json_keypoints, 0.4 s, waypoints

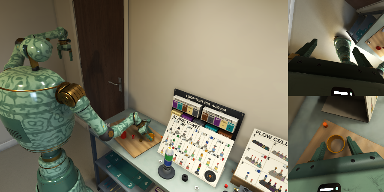R 443 -564 38, 18 -64 -74, -96 -27 1, 64. L 518 287 507, 0 0 -100, 0 -100 0, 110. Base. Camera -561 -900 943, 82 34 -46, 40 -91 4
{"right": {"points": [421.8, -486.6, 127.5, 483.5, -552.5, 37.9, 402.4, -575.2, 38.4]}, "left": {"points": [517.6, 286.5, 626.9, 518.1, 221.7, 506.8, 517.9, 351.7, 507.0]}, "base": [0.0, 0.0, 0.000]}

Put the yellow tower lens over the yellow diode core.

{"right": {"points": [421.8, -487.0, 124.6, 483.5, -552.7, 34.9, 402.4, -575.4, 35.3]}, "left": {"points": [517.5, 286.3, 627.0, 517.9, 221.5, 506.9, 517.8, 351.5, 507.1]}}
